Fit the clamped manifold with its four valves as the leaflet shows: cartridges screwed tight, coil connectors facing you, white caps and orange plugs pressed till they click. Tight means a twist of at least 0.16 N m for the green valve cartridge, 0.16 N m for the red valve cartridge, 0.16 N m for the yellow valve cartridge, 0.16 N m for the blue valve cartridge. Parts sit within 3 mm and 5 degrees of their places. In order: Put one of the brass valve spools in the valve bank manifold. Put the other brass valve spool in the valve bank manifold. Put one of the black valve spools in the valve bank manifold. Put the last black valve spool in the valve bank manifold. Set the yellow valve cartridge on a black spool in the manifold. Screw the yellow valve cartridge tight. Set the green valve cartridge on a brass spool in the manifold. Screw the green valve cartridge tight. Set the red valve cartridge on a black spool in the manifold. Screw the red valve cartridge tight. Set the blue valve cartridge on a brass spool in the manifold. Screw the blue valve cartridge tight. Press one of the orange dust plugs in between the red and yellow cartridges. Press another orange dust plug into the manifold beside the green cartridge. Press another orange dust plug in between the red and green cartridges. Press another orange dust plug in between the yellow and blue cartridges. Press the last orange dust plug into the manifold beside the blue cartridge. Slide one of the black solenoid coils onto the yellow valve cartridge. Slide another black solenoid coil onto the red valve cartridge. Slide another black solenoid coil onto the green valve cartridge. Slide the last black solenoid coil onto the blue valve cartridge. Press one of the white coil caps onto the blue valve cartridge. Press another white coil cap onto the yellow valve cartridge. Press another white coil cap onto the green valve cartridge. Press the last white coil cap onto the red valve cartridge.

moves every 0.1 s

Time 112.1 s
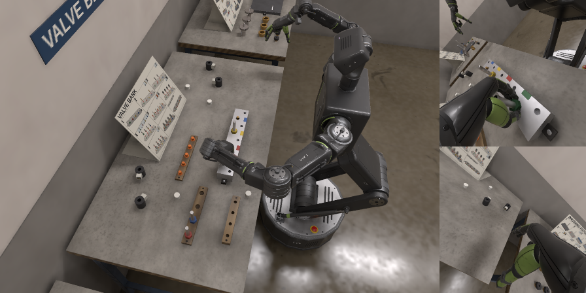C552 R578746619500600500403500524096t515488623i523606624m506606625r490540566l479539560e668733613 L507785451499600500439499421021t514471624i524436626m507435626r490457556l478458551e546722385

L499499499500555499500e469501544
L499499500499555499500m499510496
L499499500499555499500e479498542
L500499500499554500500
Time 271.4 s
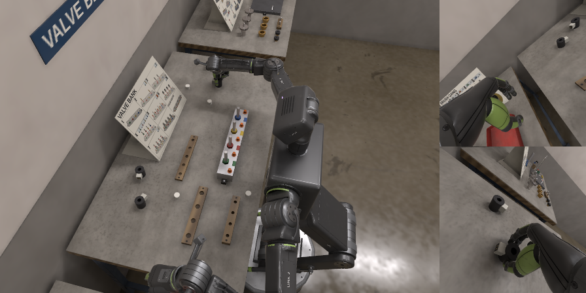C552 R499792592500600500536500593034t515521624i524570625m506570625r490540566l479539559e563735543 L460747315500600500597500476044t515483624i524423625m506424625r490460566l478461560e539740280

Rt502523494i498489498m500490497r500500497
Rm500489497r500500497l501500497
Ri498488498r500500497
R500497499i499488497r500500497l500500498
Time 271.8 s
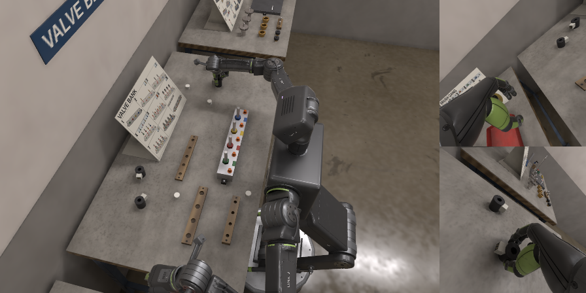C552 R499792592500600500536500593032t516522624i523570625m506569625r490540562l479539556e563735543 L460747315500600500597500476044t515483624i524423625m506424625r490460566l478461560e539740280

R501489496500498500500r500500497l500500498
R502480491500494500500
R504476478500485500500r500501497l500501498
R507475465500475500500
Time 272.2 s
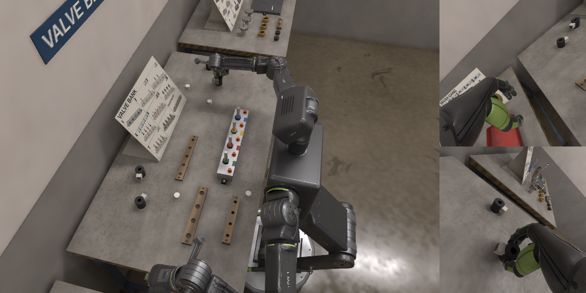C552 R499786587500600500525500597032t516522624i524569625m506569625r490540559l479540553e568733544 L460747315500600500597500477044t515483624i524423625m506424625r490460566l478461560e539740280

R509477460500469500500
R508479460500467500500r500501499l500501498
R507482462499466500500
R506483465499466500500
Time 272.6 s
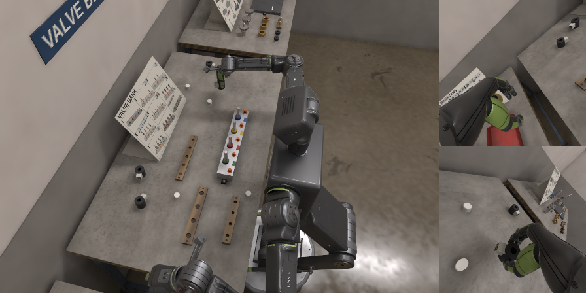C552 R503777570500600500477500597032t516522624i524569625m506569625r490541557l478541551e586729543 L460747315500600500597500477044t515483624i524423625m506424625r490460566l478461560e539740280

R506483466499466500500r499501499
R506484466500465500500
R506484468500465500500e528498492
R506484469499466500500e525501492
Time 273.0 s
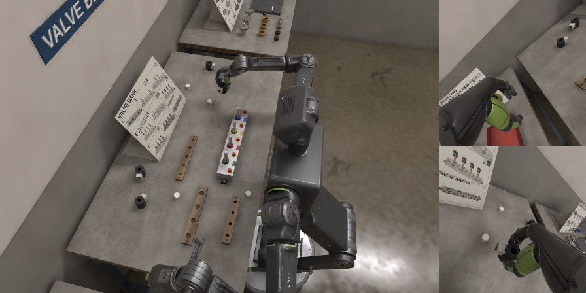C552 R506771556500600501432500573032t516522624i524569625m506569625r490542556l478541551e599727540 L460747315500600500597500476044t515483624i524423625m506424625r490460566l478461560e539740280

R505485469499466500500
R505485470499465500500
R505485470499465500500
R504485470500465501500
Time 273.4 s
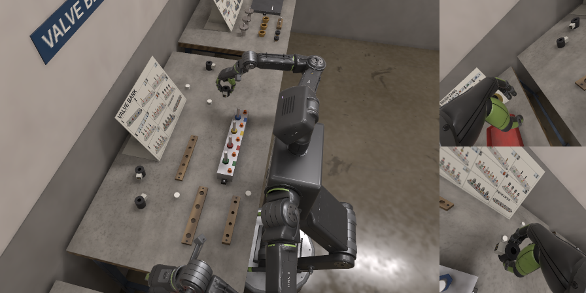C552 R508765542501600500405501530032t516522624i524569625m506569625r490542556l478541551e607727537 L460747315500600500597500476044t515483624i524423625m506424625r490460566l478461560e539740280

R504485469500466501500
R505485469499466500500
R505485468499465500500e494505504
R505487467499465500500
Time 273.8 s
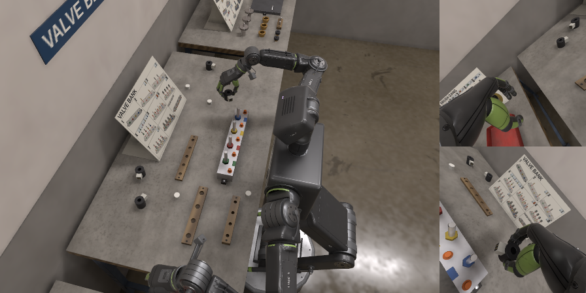C552 R511759528500600501402500479032t516522624i524569625m506569625r490542556l478541551e607728537 L460747315500600500597500476044t515483624i524423625m506424625r490460566l478461560e539740280

R505490464499465500500
R505493462499466499500
R506495460499467499500
R506497459499467500500
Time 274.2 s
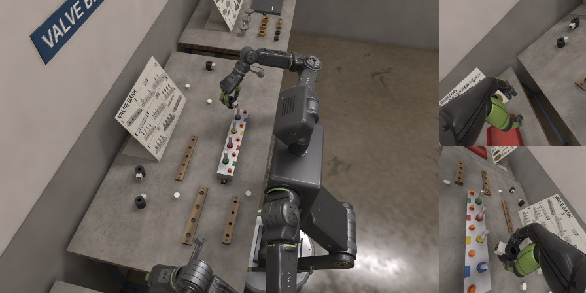C552 R514756512500600500425500433032t516522624i524569625m506569625r490542556l478541551e601728539 L460747315500600500597500477044t515483624i524423625m506424625r490460566l478461560e539740280

R507499458499469500500
R507501460499473499500
R505504471500482500500
R502507484500490500500
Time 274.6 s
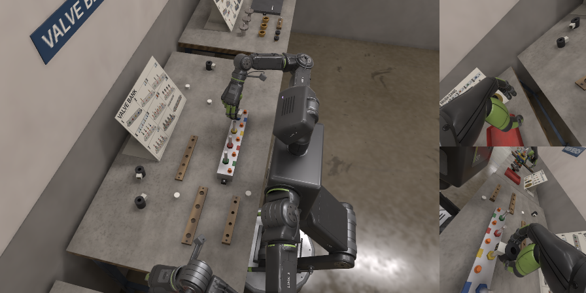C552 R517757496500600501457500410032t516522624i524569625m506569625r490542556l478541551e593728542 L460747314500600500597500477044t515483624i524423625m506424625r490460566l478461560e539740280

R501506493
hold
R500499500499500500500
hold
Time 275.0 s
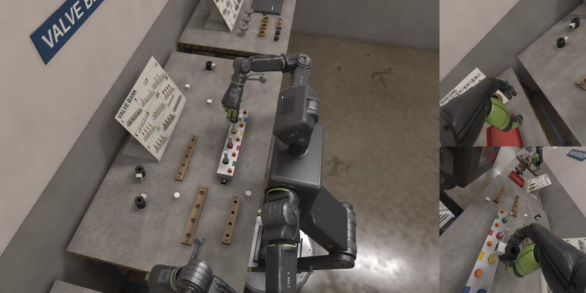C552 R517758494500600500460500408032t516522624i524569625m506569625r490542556l478541551e592728542 L460747315500600500597500476044t515483624i524423625m506424625r490460566l478461560e539740280

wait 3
R499499501
R499500502
hold
hold
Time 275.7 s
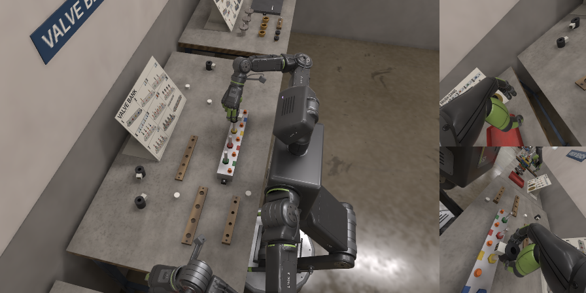C552 R517759495500600500460500408032t516522624i524569625m506569625r490542556l478541551e592728542 L460747315500600500597500476044t515483624i524423625m506424625r490460566l478461560e539740280

hold
R501500500500499499500
R502501500499498498500
R502503501498498497500
R502503501
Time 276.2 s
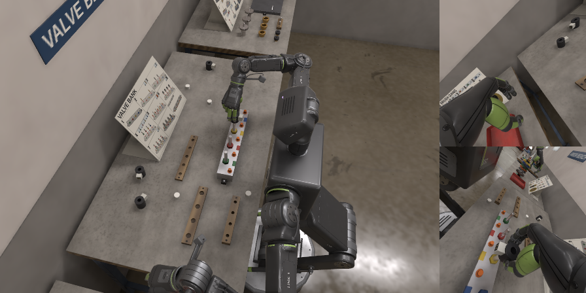C552 R518759495502600498462499408032t516522624i524569625m506569625r490542556l478541551e591728542 L460747314500600500597500476044t515483624i524423625m506424625r490460566l478461560e539740280

R501502501499499499500
R500502500
R498503499
R498504499
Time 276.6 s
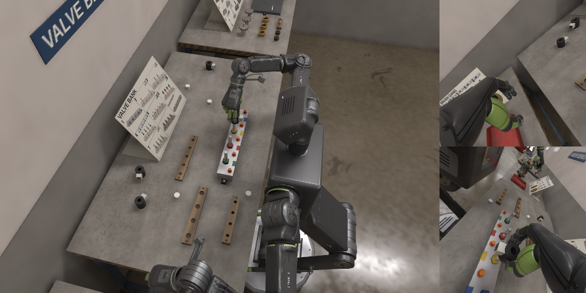C552 R518761494503600497463499407032t516522624i524569625m506569625r490542556l478541551e591728542 L460747314500600500597500476044t515483624i524423625m506424625r490460566l478461560e539740280

R500504500
R501502501
R500501501
hold
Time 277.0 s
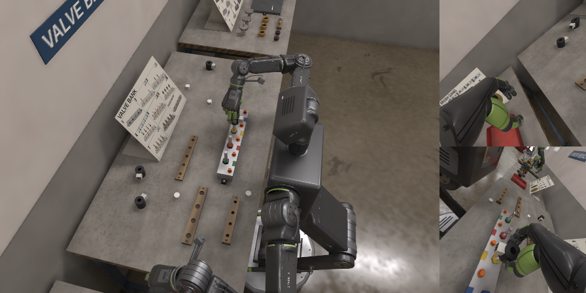C552 R518762495503600497463499407032t515522624i524569625m506569625r490542556l478541551e592728542 L460747315500600500597500476044t515483624i524423625m506424625r490460566l478461560e539740280

hold
hold
R500503500
R500509500
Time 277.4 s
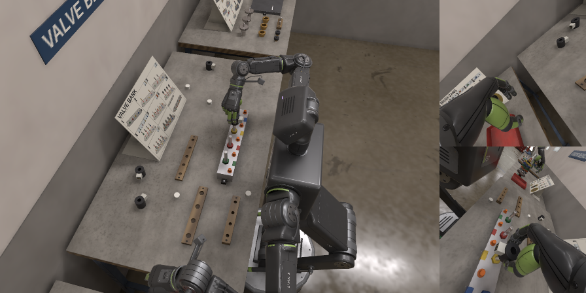C552 R518764494503600497463499407032t515522624i524569625m506569625r490542556l478541551e592728542 L460747314500600500597500476044t515483624i524423625m506424625r490460566l478461560e539740280

R500516501
R500521501
R501522500
R501521500501500500500
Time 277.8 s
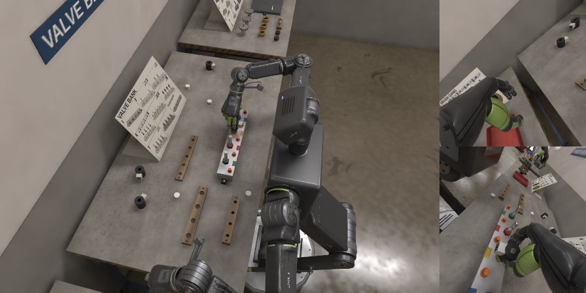C552 R518773494503600497463499407032t515522624i524569625m506569625r490542556l478541551e593728542 L460747314500600500597500477044t515483624i524423625m506424625r490460566l478461560e539740280

R501516501
R500509501
R500504501
hold
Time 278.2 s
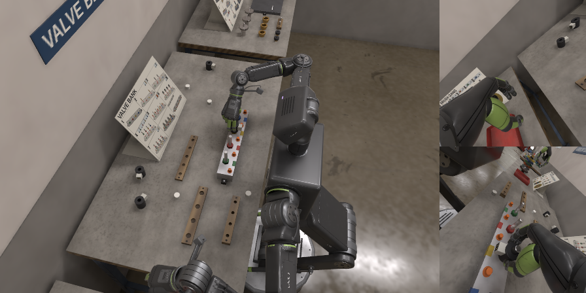C552 R518776495503600498463499407032t515522624i524569625m506569625r490542556l478541551e593728542 L460747314500600500597500476044t515483624i524423625m506424625r490460566l478461560e539740280

hold
R500501501t501511498i499494499m500495499r500501500
R500502501t500499500i500499500m500499500r500500499
Rt500498500i500502500m500502500r500499500
Rt500496500i500504500m500504500r500499500
Rt500491500i500511500m500512500r500499502l500499501
R500498500t500488500i500514499m500516499r500499503l500499503
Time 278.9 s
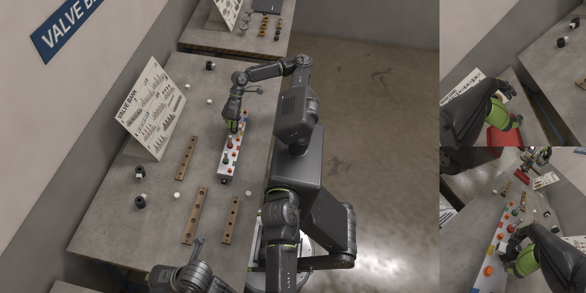C552 R518777495503600498463499407043t515517624i524575626m506574626r490541556l478541551e593728542 L460747314500600500597500476044t515483624i524423625m506424625r490460566l478461560e539740280

R500488500t500492500i500510500m500511500r500499507l501497504
R498477499m500504500l501499506
R491466494500503500500l500500504
R481462487499507500500m500499500r500500502l500500502
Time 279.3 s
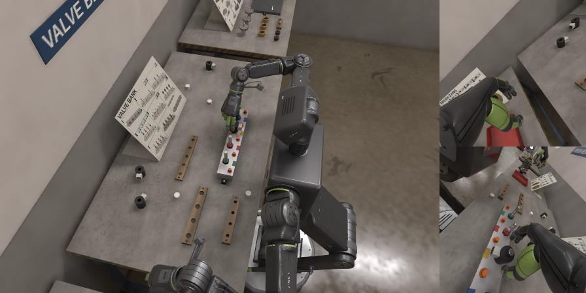C552 R516768494503600498461499408061t515509624i524585626m506585625r490540563l478539557e591728542 L460747314500600500597500476044t515483624i524423625m506424625r490460566l478461560e539740280

R467475478499510500500r500500502l500500502
R455491470500512500500r500500502e448497505 Le500499500
R450499466500514500500l501500502
R450500465500515501500r500500501
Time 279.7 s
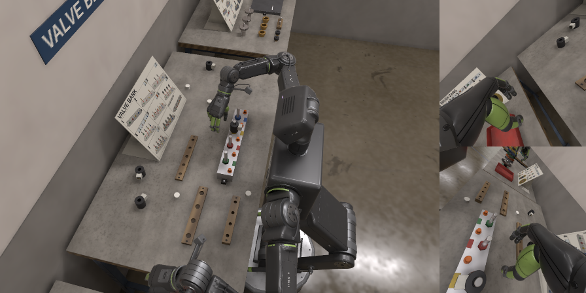C552 R499762482503600498445500416061t515509624i524585626m506585625r490540565l478539559e571727544 L460747315500600500597500477044t515483624i524423625m506424625r490460566l478461560e539740280

R451502465500516501500
R451501466500517501500
R451501466500517501500e443491482
R452501466500517501500
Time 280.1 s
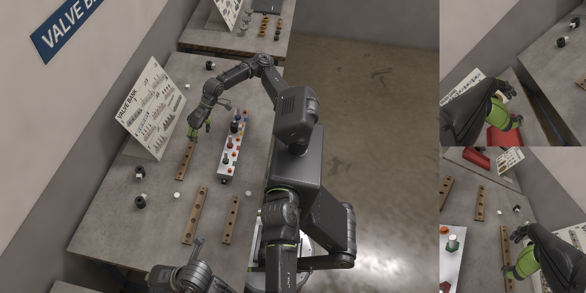C552 R477762467502600498427500432061t515509624i524585626m506585625r490540566l479539560e545725539 L460747314500600500597500477044t515483624i524423625m506424625r490460566l478461560e539740280

R452501466500518501500
R451501467501518501500
R451501468501517501500
R450501468501517501500e455491460
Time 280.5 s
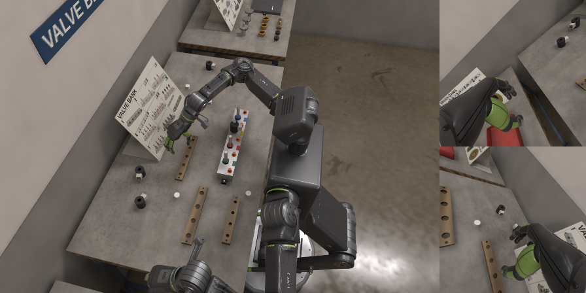C552 R456762452501600498411501454061t515509624i524585626m506585625r490540566l479539560e522722526 L460747314500600500597500477044t515483624i524423625m506424625r490460566l478461560e539740280

R449501471501516501500
R448501474501515501500
R445502480501514501500
R444503488501513501500
